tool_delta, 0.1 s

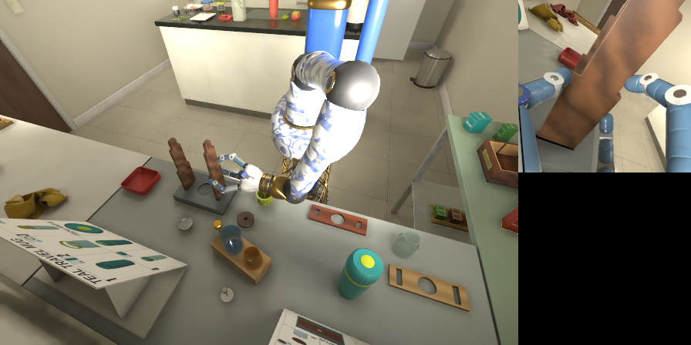R -157 538 516, -93 0 38, 38 -7 92, 62, tips 0 -48 147, 28 17 145, -31 20 146. Base. Camera 679, -4 73 68, 100 5 0

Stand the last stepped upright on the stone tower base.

R495500500500500500485t500521496i503490499m505483497 B500500500
